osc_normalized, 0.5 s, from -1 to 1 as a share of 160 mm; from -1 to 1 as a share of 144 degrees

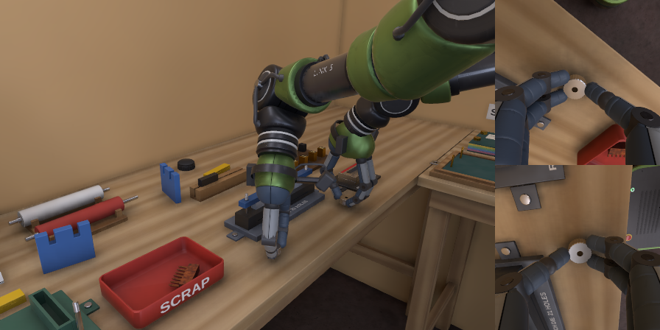R 440 -119 22, 0 1 -100, -100 2 0, 17, tips 0 -17 144, 12 18 146, -12 17 146. L 435 122 26, 0 0 -100, -50 86 0, 16, tips 0 16 144, 12 -17 146, -12 -18 146. Base. Camera 121 535 368, 62 -69 -37, -75 -67 0

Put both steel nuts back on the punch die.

[-0.001, 0.005, 0.167, 0.000, 0.000, 0.000, 0.97, 0.000, 0.000, 0.000, 0.000, 0.000, 0.000, 0.000, 0.000, 0.000, 0.003, 0.001, 0.186, -0.034, -0.045, 0.281, 0.97, 0.000, 0.000, 0.000, 0.000, 0.000, 0.000, 0.000, -0.001, -0.006, 0.000, 0.000, 0.000]
